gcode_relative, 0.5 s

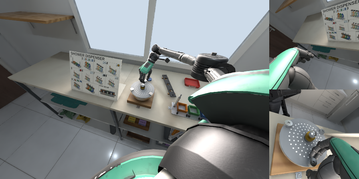R 480 -398 109, -1 -2 -100, -15 99 -2, 31, tips 14 24 125, 24 70 125, 6 70 125, -10 42 59, -21 40 55. L 381 196 391, 0 0 -100, -100 0 0, 96, tips 15 12 123, 21 -106 124, 4 -106 125, -13 -107 122, -28 -104 102. Base. Head -32 45. Camera 82 -44 555, 58 -37 -72, -53 -85 2

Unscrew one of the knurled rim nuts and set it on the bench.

T1 G91 G1 X0.0 Y0.9 Z0.3 A0.1 B-0.4 C-54.1 S32.1
T1 M100 (thumb) 0.8 -1.0 0.2
T1 M100 (ring) 0.1 0.3 3.9
T1 M100 (little) -0.2 0.0 2.8
